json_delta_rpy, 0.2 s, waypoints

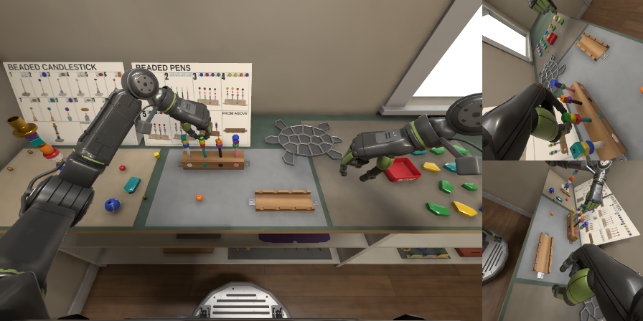R 381 -280 173, -1 0 -100, 35 94 0, 16, tips 15 25 124, 15 69 125, 7 43 74, -10 40 66, -21 39 59. L 550 126 143, 25 0 -97, 0 100 0, 7, tips 14 -31 124, 15 -61 126, 6 -44 68, -10 -41 61, -21 -41 55. Base. Head 0 50. Camera 99 -1 564, 64 0 -77, 0 -100 0

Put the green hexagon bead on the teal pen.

{"right": {"position": {"x": -0.1, "y": 0.1, "z": 0.0}, "thumb": {"thumb_x": -0.1, "thumb_y": -0.4, "thumb_z": 0.6}, "index": {"index_x": -0.4, "index_y": 0.3, "index_z": 0.5}, "middle": {"middle_x": -0.1, "middle_y": 0.0, "middle_z": 0.0}, "ring": {"ring_x": -0.1, "ring_y": 0.8, "ring_z": -0.2}, "little": {"little_x": 0.3, "little_y": 0.0, "little_z": -0.7}}, "left": {"position": {"x": 0.0, "y": 0.0, "z": 0.2}, "grip": 0.00, "thumb": {"thumb_x": 2.0, "thumb_y": -5.0, "thumb_z": -1.0}, "index": {"index_x": 1.0, "index_y": 5.0, "index_z": -1.0}, "middle": {"middle_x": 0.0, "middle_y": 0.0, "middle_z": 0.2}, "ring": {"ring_x": -0.1, "ring_y": 0.0, "ring_z": 0.2}, "little": {"little_x": 0.3, "little_y": 0.0, "little_z": -0.5}}}
